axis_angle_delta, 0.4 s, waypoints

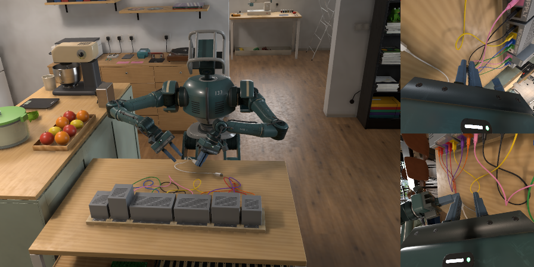R 492 -122 163, 24 68 -69, 29 -73 -62, 28. L 469 -22 113, 29 -48 -83, 57 -61 55, 7. Base. Camera 1988 154 1020, -89 -10 -44, -9 100 -4

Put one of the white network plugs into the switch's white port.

right position: -2.6 -0.3 -0.5; rotation: 0.88 0.08 0.47 9.0
left position: 2.7 -4.2 1.4; rotation: -0.39 -0.72 -0.57 15.3; gripper: 0.0
base: 0.0 0.0 0.0
